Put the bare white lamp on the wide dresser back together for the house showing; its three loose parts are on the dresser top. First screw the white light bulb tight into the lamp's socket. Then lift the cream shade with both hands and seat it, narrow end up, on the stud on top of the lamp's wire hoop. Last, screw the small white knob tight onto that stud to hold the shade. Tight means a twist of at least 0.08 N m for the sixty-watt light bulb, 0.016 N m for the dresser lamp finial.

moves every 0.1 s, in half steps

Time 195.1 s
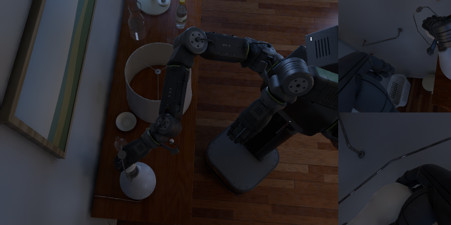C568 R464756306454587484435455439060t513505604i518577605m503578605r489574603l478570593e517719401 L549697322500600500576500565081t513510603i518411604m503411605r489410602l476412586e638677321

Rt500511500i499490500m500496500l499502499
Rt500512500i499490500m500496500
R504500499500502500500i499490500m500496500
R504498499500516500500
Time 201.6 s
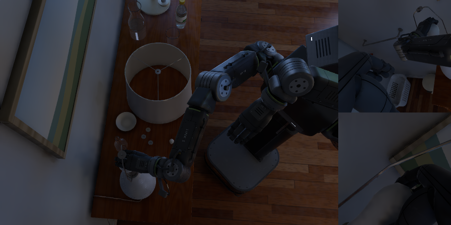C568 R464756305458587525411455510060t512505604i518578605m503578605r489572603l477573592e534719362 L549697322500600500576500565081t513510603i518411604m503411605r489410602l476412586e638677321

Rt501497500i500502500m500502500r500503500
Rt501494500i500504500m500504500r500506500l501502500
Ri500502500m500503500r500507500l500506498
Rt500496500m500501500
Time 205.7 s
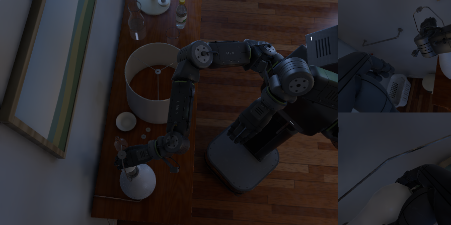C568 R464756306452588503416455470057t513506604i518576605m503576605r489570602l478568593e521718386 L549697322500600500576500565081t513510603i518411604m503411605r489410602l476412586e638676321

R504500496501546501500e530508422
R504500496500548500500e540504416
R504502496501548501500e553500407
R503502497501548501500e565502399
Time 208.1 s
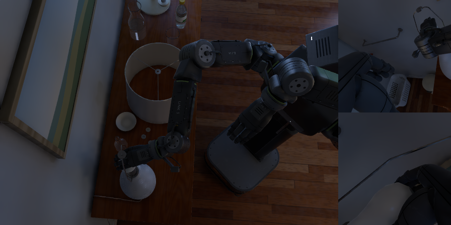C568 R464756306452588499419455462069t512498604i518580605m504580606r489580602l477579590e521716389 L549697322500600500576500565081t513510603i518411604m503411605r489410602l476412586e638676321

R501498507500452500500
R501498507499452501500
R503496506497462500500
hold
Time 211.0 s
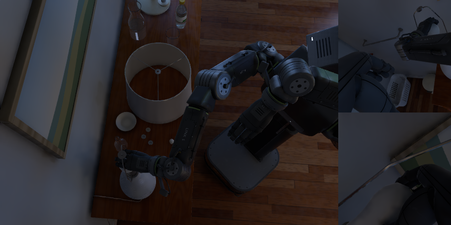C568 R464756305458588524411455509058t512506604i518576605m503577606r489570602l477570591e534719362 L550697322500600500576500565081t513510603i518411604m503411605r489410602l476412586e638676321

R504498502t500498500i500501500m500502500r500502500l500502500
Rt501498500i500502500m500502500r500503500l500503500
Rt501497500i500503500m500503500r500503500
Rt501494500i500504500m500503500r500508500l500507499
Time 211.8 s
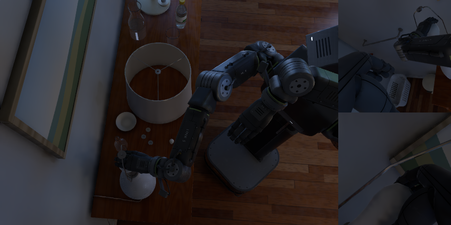C568 R464756305458588524411455510068t512499604i518580605m503580606r489580602l477578591e535719362 L549697322500600500576500565081t513510603i518411604m503411605r489410602l476412586e638676321

R503498506500476500500
R504498507500462500500e467476565
R507498507500456500500e458482578
R507498507500454500500e459488577
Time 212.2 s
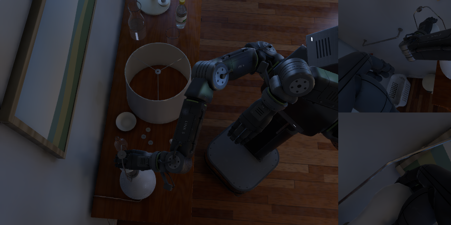C568 R464756305454587517411455493068t512499604i517579605m503580606r490580602l477579590e530714371 L549697322500600500576500565081t513510603i518411604m503411605r489410602l476412586e638677321

R504498507500452500500e460496579
R504498504499452499500e458508578
R504498504499452499500e453524580
R504498504499452499500e453534580
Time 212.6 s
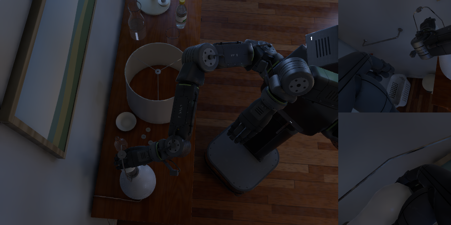C568 R464756305452588503417455468068t512499604i517579605m503580606r490580602l477579590e523714385 L549697322500600500576500565081t513510603i518411604m503411605r489410602l476412586e638677321

R503498506499452501500
R501498507499454501500
R501498507500454500500
R503498506499462499500
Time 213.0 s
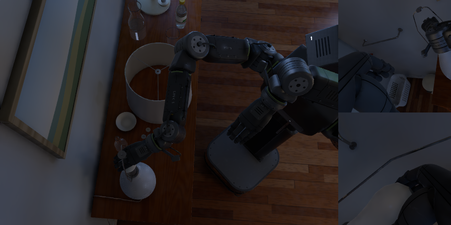C568 R464756306453587489429455446068t512499604i517579605m503580606r490580602l477579590e517719398 L549697322500600500576500565081t513510603i518411604m503411605r489410602l476412586e638676321

R503498503499476499500
hold
hold
R504498499t500505500i500499500m500496500r500495500l500495501
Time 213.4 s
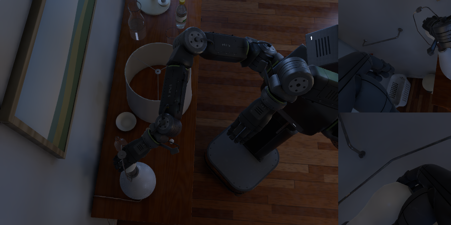C568 R464756306455588484435455439068t512499604i517580605m503580606r490580602l477579590e516720401 L549697322500600500576500565081t513510603i518411604m503411605r489410602l476412586e638676321

hold
Rt500505500m500495500r500495500l500496501
Rt500505500m500501500r500495500
Ri500497500m500499499r500497500l499503499
Rt500508501i500494501m500498500
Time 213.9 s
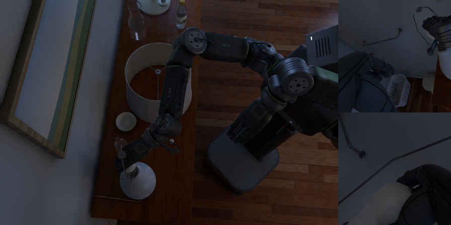C568 R464756306455588484435455439059t512506605i517578605m503577605r490572602l478571593e516720402 L549697322500600500576500565081t513510603i518411604m503411605r489410602l476412586e638676321

Rt501512500i500492501m500496500
Ri500492501l499503499
R504498499500508500500t501512499i500491500m500495499r500499500l499502499
R506498497500524500500r500498500l499501499
R504498496501538501500
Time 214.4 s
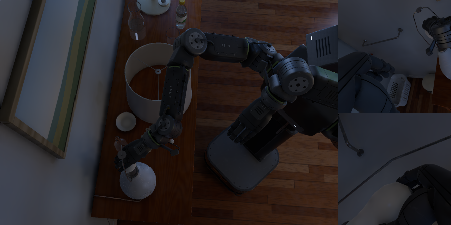C568 R464756306454588486432455442057t513508605i518577605m503577605r490572602l478570593e517719400 L549697322500600500576500565081t513510603i518411604m503411605r489410602l476412586e638676321

R506498495500546503500l499502499
R506498495500548503500
R506498495500548500500e521498430
R504498496500546500500e524498425
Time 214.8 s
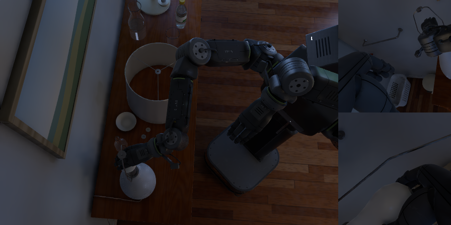C568 R464756306452588500418455464057t512507605i518576605m503576605r490571602l477569593e519719389 L549697322500600500576500565081t513510603i518411604m503411605r489410602l476412586e638676321

R504498496501546501500
R504498496501548501500e530506419
R504500496501548501500e539504414
R503500495501548501500e553500407
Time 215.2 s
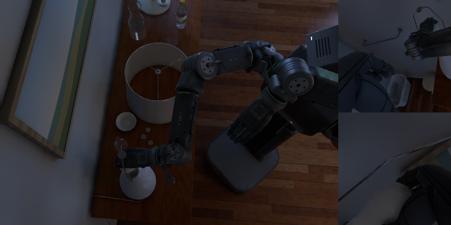C568 R464756305454588514411456488057t512507605i518576605m503576605r490571602l477569593e525719376 L549697322500600500576500565081t513510603i518411604m503411605r489410602l476412586e638676321

R502500496501548501500e566504397
R503498497500538503500t501506500i500496500m500498500l500502500e558508412
R503496497500522503500t500499500i500499500m500499500l500499500
Ri500501500m500501500r500501500l500501500
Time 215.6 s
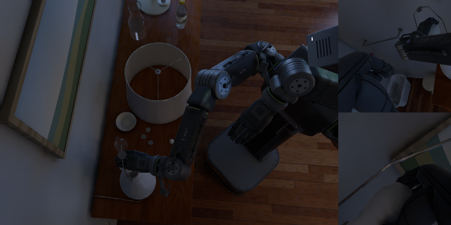C568 R464756305458588524411455509058t512507605i518577605m503577605r490571602l477570593e534719362 L550697322500600500576500565081t513510603i518411604m503411605r489410602l476412586e638677321

Rt500498500i500501500m500501500r500502500l500501500
Rt501498500i500502500m500502500r500503500l500503499
Rt501497500i500503500m500503500r500503500l500503499
Rt500497500r500504500l500503499
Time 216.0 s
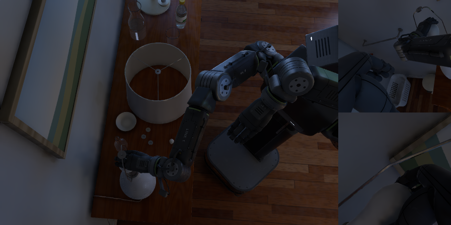C568 R464756305458587525411455510063t512504605i518579605m503579605r489574602l478571593e535719362 L549697322500600500576500565081t513510603i518411604m503411605r489410602l476412586e638677321

Rt500495500i500501500m500501500r500506500l499506498
Ri500499500l499507498
hold
Rl499506498
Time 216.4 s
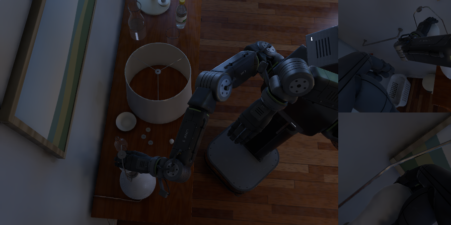C568 R464756305458587525411455510068t512499605i518580605m503580605r489580602l477576591e535719362 L549697322500600500576500565081t513510603i518411604m503411605r489410602l476412586e638677321

Rl499504498
R504498502l500503499
hold
hold
R503500503500484500500
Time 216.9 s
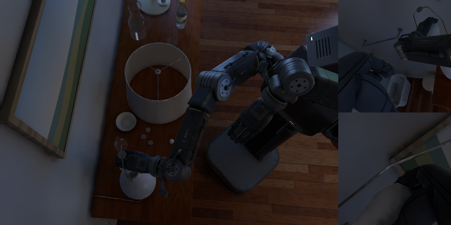C568 R464756305458587525411455510068t512499605i518580605m503580605r489580602l477580590e535719362 L549697322500600500576500565081t513510603i518411604m503411605r489410602l476412586e638677321

R504500504500468500500e475474552
R505498509499458499500e461474576
R507498510499454499500e459480580
R505496509499452499500e462488577
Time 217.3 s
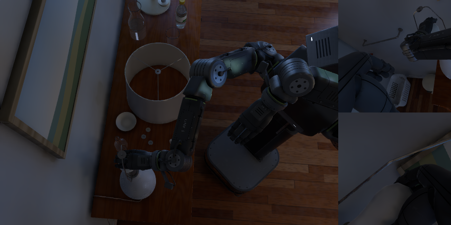C568 R464757305454587515411455490068t512499605i518580605m503580605r489580602l477581590e529714373 L549697322500600500576500565081t513510603i518411604m503411605r489410602l476412586e638677321

R505498506500452500500e460500579
R504498504499452499500e456516580
R504500504499454499500e453530580
R503498506500454500500e458536576
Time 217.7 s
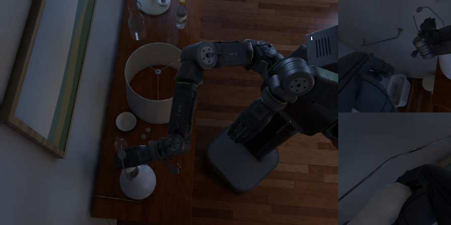C568 R464757306452588501418455465068t512499605i518580605m503580605r489580602l477581590e522715387 L549697322500600500576500565081t513510603i518411604m503411605r489410602l476412586e638677321

R501496507499452501500
R501498507499452501500m501500500
R503498506497456500500
R501498504500470500500
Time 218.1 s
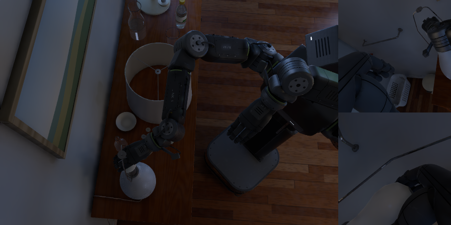C568 R464756306453587487431455443068t512499605i518580605m503580605r489580602l477581590e517719399 L549697322500600500576500565081t513510603i518411604m503411605r489410602l476412586e638677321

R501498501500484500500
R503498500
Rt500502500i500496500m500497500r500498500l500498501
Rt500504500i500494500m500495500r500495500l500496502
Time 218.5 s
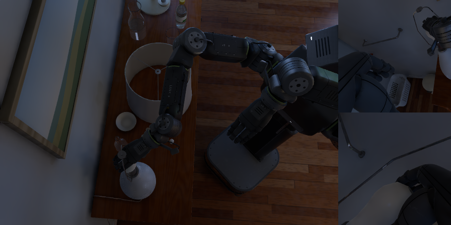C568 R464756306454587484435455439068t512499605i518579605m504580605r489580602l477580590e516720401 L549697322500600500576500565081t513510603i518411604m503411605r489410602l476412586e638677321

Rt500504500i500494500m500495500
Rt500504500i500499501m500498501r500495500l500496501
Rt500504500m500500501r500496500l500496501
Rt500504500
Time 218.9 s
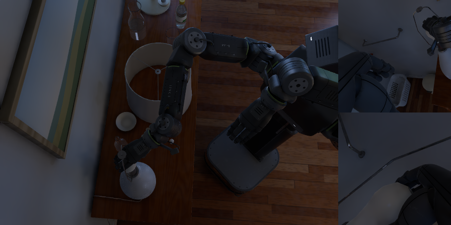C568 R464756306454587484435455439061t513505605i518578606m504578606r490573602l477574592e516720402 L549697322500600500576500565081t513510603i518411604m503411605r489410602l476412586e638677321

Rt500502500i499497500m500499500r500498500
Rt500506500i499494500m500497499
Rt501511500i499491500m500495499
Rt501512499
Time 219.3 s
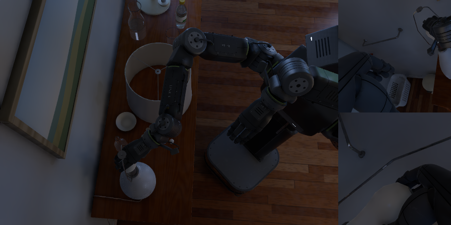C568 R464756306454587484435455439057t512507605i518576605m504577605r490572602l477574592e516720402 L549697322500600500576500565081t513510603i518411604m503411605r489410602l476412586e638677321

R506498500500502500500t501513499i500491500m500495500r500498500l500498500
R504498499500516500500
R506498497500532500500i500490500m500494500
R506498495500542500500e514488441
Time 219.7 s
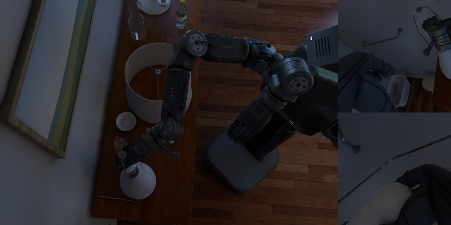C568 R464756306453588489428455447057t513507605i518576605m504576605r489571602l477571592e517720399 L549697322500600500576500565081t513510603i518411604m503411605r489410602l476412586e638677321

R506498495500546500500
R506498495499548501500
R504498496500548503500
R504498496501548501500
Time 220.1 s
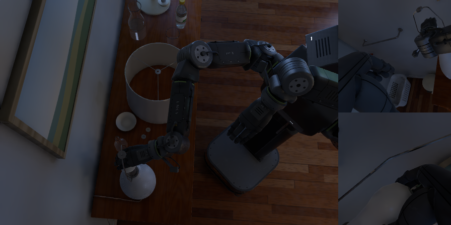C568 R464756306452588503416455470057t512507604i518576605m504576605r489570602l477571592e520718388 L549697322500600500576500565081t513510603i518411604m503411605r489410602l476412586e638677321

R504498496501548501500e527508422
R504500496500548500500e536502417
R504500496501548501500e546502410
R504500496501546501500e559498401
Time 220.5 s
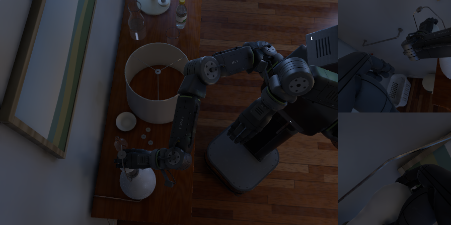C568 R464757305455588517411455495057t512507604i518576605m504576605r489570602l477572592e526719374 L549697322500600500576500565081t513510603i518411604m503411605r489410602l476412586e638676321

R503500495501544501500t501510500i499494500m500497500r500499500e568506402
R503498497499530501500t500503500i500498500m500499500
R503496497499516501500t500499500i500500501m500501500r500501500
Rt500498500i500501500r500502500l500502500
